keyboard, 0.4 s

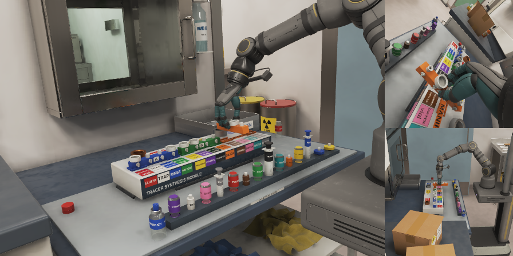R 91 232 933, 8 100 4, -88 9 -46, 14, tips 13 21 105, 19 48 105, 5 48 105. Base. Camera 1145, -2 25 97, 100 7 0

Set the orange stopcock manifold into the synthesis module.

> d6 w17 e16 x14
